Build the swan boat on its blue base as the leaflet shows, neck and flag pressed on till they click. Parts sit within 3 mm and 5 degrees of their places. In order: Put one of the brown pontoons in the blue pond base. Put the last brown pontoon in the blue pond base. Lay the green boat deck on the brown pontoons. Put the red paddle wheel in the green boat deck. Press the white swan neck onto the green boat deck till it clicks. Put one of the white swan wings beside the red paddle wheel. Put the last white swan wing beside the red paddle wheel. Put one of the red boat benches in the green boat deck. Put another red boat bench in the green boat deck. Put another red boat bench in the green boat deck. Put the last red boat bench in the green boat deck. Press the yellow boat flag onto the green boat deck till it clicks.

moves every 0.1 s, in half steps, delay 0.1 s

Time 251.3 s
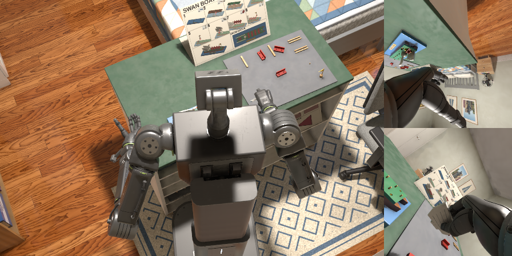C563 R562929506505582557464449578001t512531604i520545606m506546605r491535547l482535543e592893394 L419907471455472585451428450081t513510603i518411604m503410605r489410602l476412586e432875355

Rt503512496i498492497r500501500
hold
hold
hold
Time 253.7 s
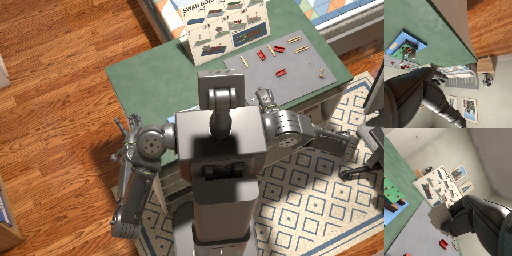C563 R563927506505582557464449578001t513531604i520545606m506546605r491536547l482535543e624873421 L420905471455472585452428450081t513510603i518411604m503410605r489410602l476412586e434875354

R478512493498500500500
R452512486
R413514477496500498500
R385514470496500496500
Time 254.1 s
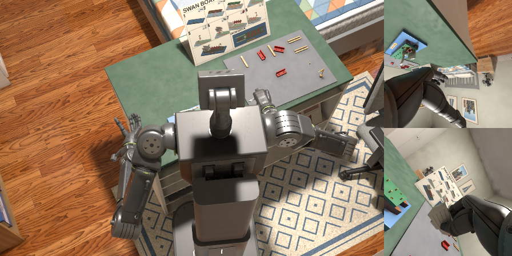C563 R558928505505583556464449578001t513531604i520545606m506546605r491536547l482535543e623875421 L420905471455472585452428450081t513510603i518411604m503410605r489410602l476412586e434875354

R365516465494500496500e418574509
R359518463494500496500e406574509
R357518463492500496500e396572508
R359522463490500496500e386568506 L500510500
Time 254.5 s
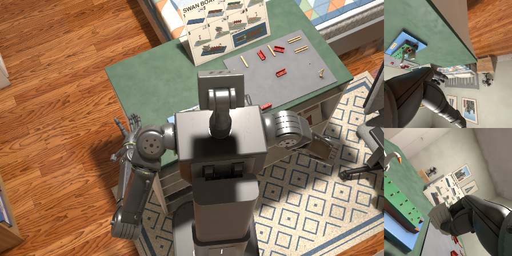C563 R537929500507584553463452580001t513531604i520545606m506546605r491536547l482535543e611886422 L420905471454472585452428450081t513510603i518411604m503410605r489410602l476412586e434875354

R359526465488502496500e378560506
R359530465486502495500e372552505
R359534465486502493500e366544505
R361534465484504493500e364534505
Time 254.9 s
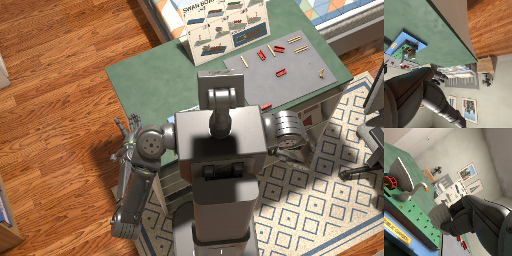C563 R514932494510587548463459583001t513531604i520545606m506546605r491536547l482535543e591897423 L420905471454472585452428450081t513510603i518411604m503410605r489410602l476412586e434875354

R361538463484504493500e362524503
R369540465482504493500e366512503
R397544472486502495500
R433544482
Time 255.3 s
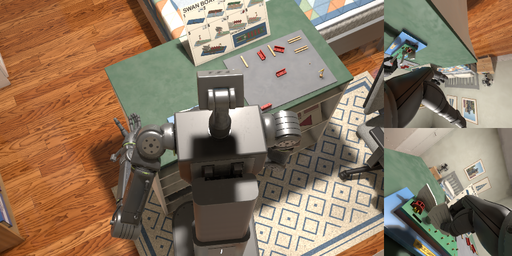C563 R492937488515591540463468587001t513531604i520545606m506546605r491536547l482535543e568901423 L420905471454472585452428450081t513510603i518411604m503410605r489410602l476412586e434875354

R468536489
R490522496
R498506498
Rt501512496
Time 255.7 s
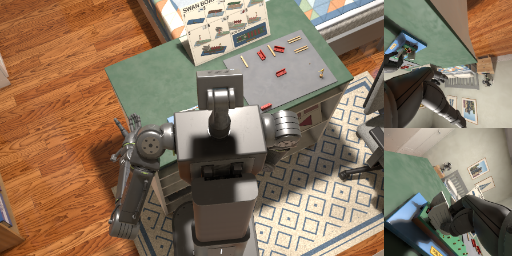C563 R486942486516591537463470588001t513531604i520545606m506546605r491536547l482535543e559901423 L420906471454472585452428450081t513510603i518411604m503410605r489410602l476412586e433875354

hold
hold
R502502500
hold
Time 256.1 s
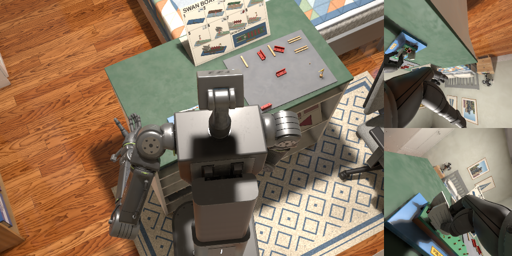C563 R486942486516591537463470588001t513531604i520544606m506546605r491536547l482535543e559901423 L420906471454472585452428450081t513510603i518411604m503410605r489410602l476412586e433875354

R504498500
R504496500
R504496500
hold
hold
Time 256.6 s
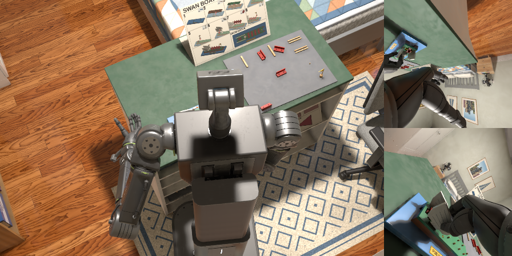C563 R486941486516591537463470588001t513531604i520544606m506546605r491536547l482535543e559901423 L420906471454472585452428450081t513510603i518411604m503410605r489410602l476412586e433875354

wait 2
R502502500500502500500
R502502500502504502500
R502504500506506506500
R502504502508506508500
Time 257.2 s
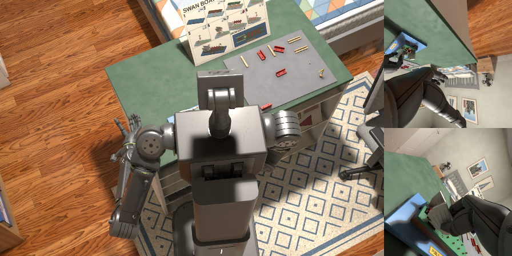C563 R486941486516591537464470588001t513531604i520544606m506546605r491536547l482535543e559901423 L420906471454472585452428450081t513510603i518411604m503410605r489410602l476412586e433875354

R502504502508506506500
R502504502506504504500
R502506500
R502508500
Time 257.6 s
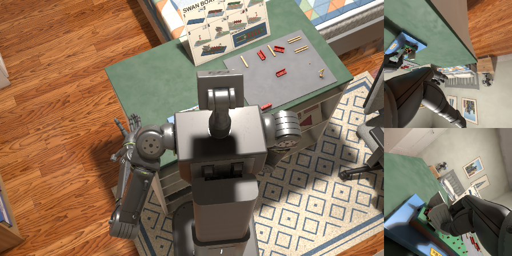C563 R486941486514590540468465588001t513531604i520544606m506546605r491536547l482535543e559901422 L420906471454472585452428450081t513510603i518411604m503410605r489410602l476412586e433875354

R502510500
R502512498
R504510498
hold
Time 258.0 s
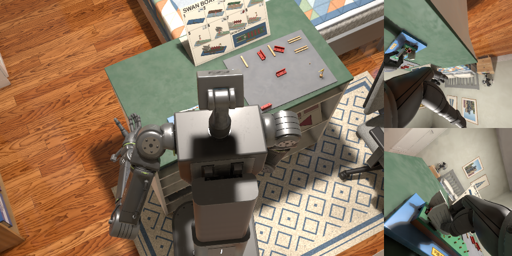C563 R486943486514590541468465588001t513531604i520544606m506546605r491536547l482535543e559901422 L420906471454472585452428450081t513510603i518411604m503410605r489410602l476412586e433875354

R508504498
R508504498
R508504500496500498500
R506502502490500496500
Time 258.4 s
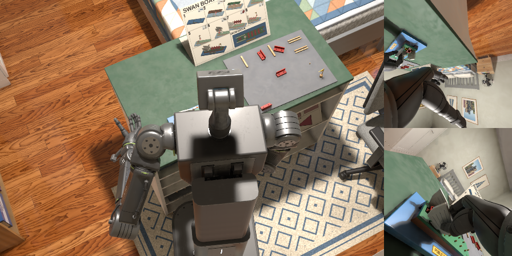C563 R487943486514590541468465588001t513531604i520544606m506546605r491536547l482535543e560902422 L420906471454472585452428450081t513510603i518411604m503410605r489410602l476412586e433875354

R502502508480502491500
R498502512475502485500
R493504514471502479500e467492537
R492506512471500475500e464488553
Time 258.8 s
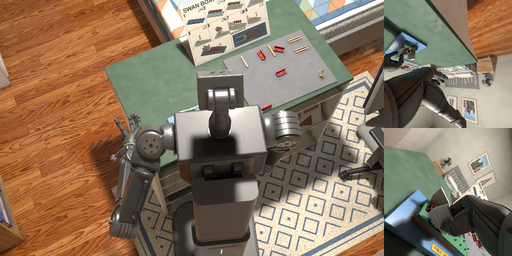C563 R487943487519593531467476591001t513531604i520544606m506546605r491536547l482535543e558901423 L420906471454472585452428450081t513510603i518411604m503410605r489410602l476412586e433874354

R490508510479498473500e468486559
R490508506487498474500e468486549
R492508502497496476500e471490527
R494506500503496482500e476494509
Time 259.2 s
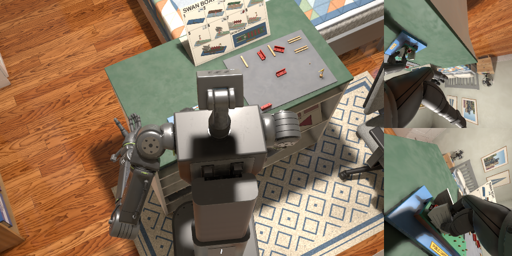C563 R485944488533592521464491593001t513531604i520544606m506546605r491536547l482535543e552899431 L420906471454472585452428450081t513510603i518411604m503410605r489410602l476412586e433875354

R496506500502496492500
R498506500500498502500
R500506500498498506500e508500508
hold
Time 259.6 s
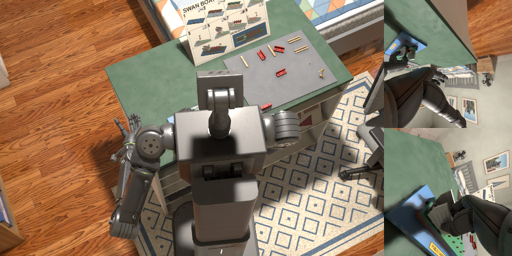C563 R485945488537590522462493592001t513531604i520544606m506546605r491536547l482535543e549899432 L420906471454472585452428450081t513510603i518411604m503410605r489410602l476412586e433875354

hold
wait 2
Rt501506498i499496499m500498499
R502500500t501500500i500499500m500499500e502498508
R500500500t500499500i500501500m500501500
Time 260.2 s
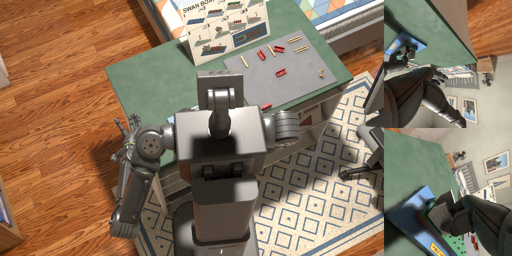C563 R485945488535591522462493592002t512531604i520544606m506546605r491536547l482535543e550899433 L420906471454472585452428450081t513510603i518411604m503410605r489410602l476412586e433875354

R500498498t500499500i500502500m500502500
R498484496504498506500t500498500i500503500m500503500
R494466492510496512500t500498500i500503500m500503500
R490436488515492523500t500495500i500508500m500506500r500500501l500500501e531510475
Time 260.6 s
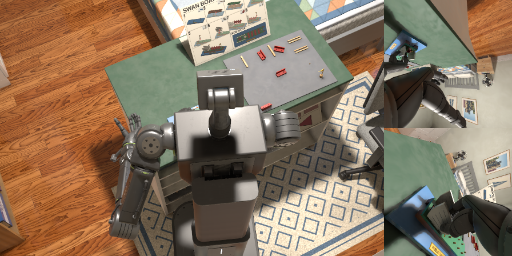C563 R484944488535591522462492592006t512528605i520547606m506548605r491536547l482535543e551898434 L420906471454472585452428450081t513510603i518411604m503410605r489410602l476412586e433875354

R492410488521490529500t500497500r500498505l500498504e532516447
R514396499523494533500i500504499r500499504l500499503e531516423
R542400514523504531500e529514413
R577430533519520529500r500500502l501500501e539510429
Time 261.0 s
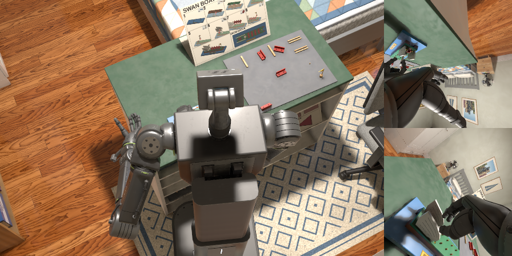C563 R482931487520593532459478589016t512525605i520554606m506554605r491534551l482533546e556901428 L420906471455472585452428450081t513510603i518411604m503410605r489410602l476412586e433875354

R600464548515530529500l501500501
R616490558511538526500l500500501
R620502560509540526500r500500502l500500501e562500492
R620506560511542524500l500500501e560498500
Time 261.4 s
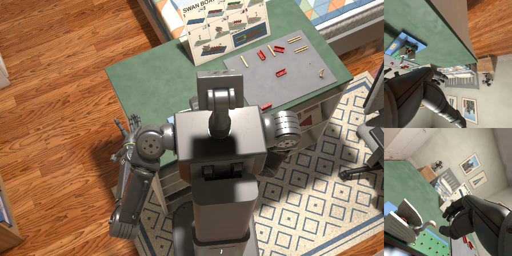C563 R496922493509592538476465591016t512525605i520553605m506554605r491534553l482533547e563902418 L420906471455472585452428450081t513510603i518411604m503410605r489410602l476412586e433875354

R620508558511540524500r500500502l500500501
R618508556513540524500l500500501
R616514556515540525500
R616518554515542523500l501500501
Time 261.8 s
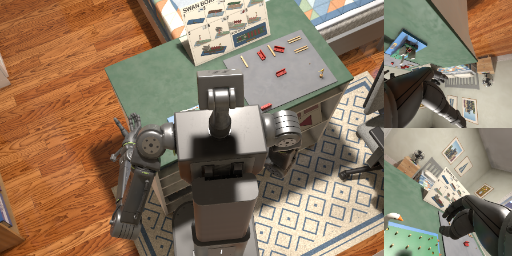C563 R515922503505591541502459591016t512525605i520553605m506554605r491534555l482533549e573901418 L420905471455472585452428450081t513510603i518411604m503410605r489410602l476412586e434875354

R614518554515542521500e526496497
R616520556513542520500e520496501
R618524558509542522500e508498502
R618528558501540526500e504498508
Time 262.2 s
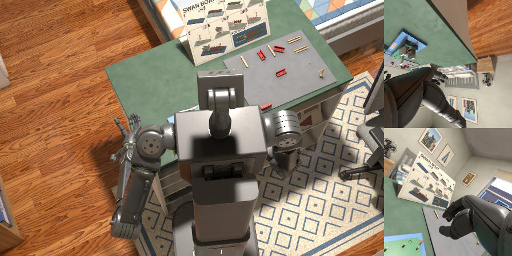C563 R533923513503588548529454584016t512525605i520553605m506554605r491534555l482533549e578901417 L420905471455472585452428450081t513510603i518411604m503410605r489410602l476412586e434875354

R616534556495538528500l500499501e507498518
R616536556493536532500e513496528
R616538556491534534500e519496535
R618540558493534534500e521494537
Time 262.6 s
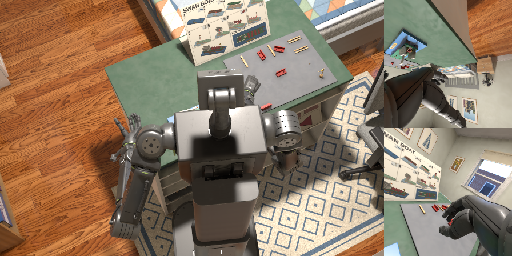C563 R552926523500589546553461575016t512525605i520553605m506554605r491534555l482533550e579900419 L420905471455472585452428450081t513510603i518411604m503410605r489410602l476412586e434874354

R618538558493532536500e523492541
R620540558497532536500e524488543
R622540559499530538500
R624540559501530536500
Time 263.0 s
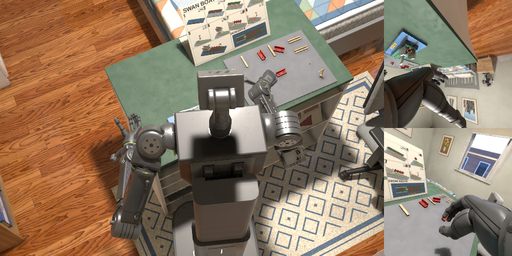C563 R571931532490589543572477565016t512525605i520553605m506554605r491534555l482532550e583899426 L420905471455472585452428450081t513510603i518411604m503410605r489410602l476412586e434875354

R624542557503528536500
R618552556505528534500
R606562554507524532500
R572568543505518522500
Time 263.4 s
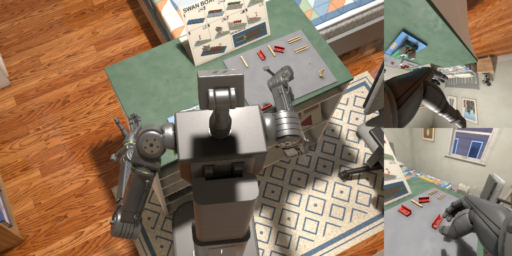C563 R590937542478586547585493553016t512525605i520553605m506554605r491534555l482532550e587896434 L420905471455472585452428450081t513510603i518411604m503410605r489410602l476412586e434874354

R539564525
R512548510
R500530502
hold
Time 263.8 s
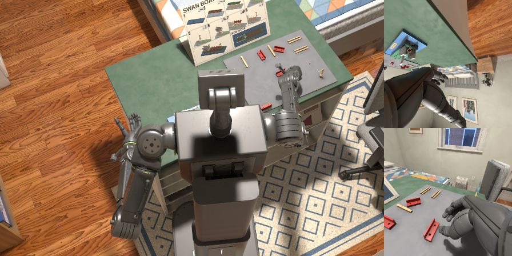C563 R599946548474582550589501546016t512525605i520553605m506554605r491534555l482532550e586894442 L420905471455472585452428450081t513510603i518411604m503410605r489410602l476412586e434875354

hold
hold
hold
hold
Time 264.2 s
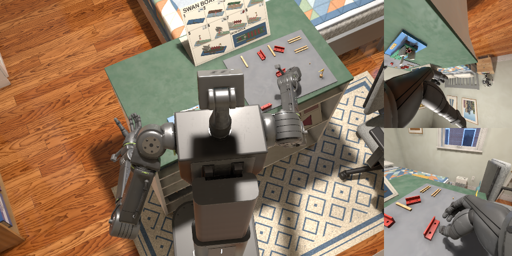C563 R599947549474582550589500546016t512525605i520553605m506554605r491534555l482532550e585894443 L420906471454472585452428450081t513510603i518411604m503410605r489410602l476412586e433875354

hold
R500504500502500500500t500497501i500506502m499497498
Rt500486502i498517503m499487488
Rt500474501i496527501m499483473
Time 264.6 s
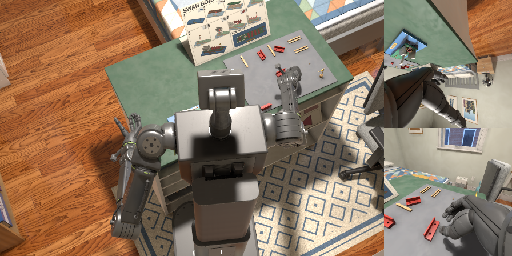C563 R599946549474582550589500546017t512524605i520555606m505553605r491534555l482532550e586894442 L420905471455472585452428450081t513510603i518411604m503410605r489410602l476412586e434875354

R500510498t500470498i494528497m500489466
Rt500478497i495518496m500498473
Rm501500486
Rm501499493
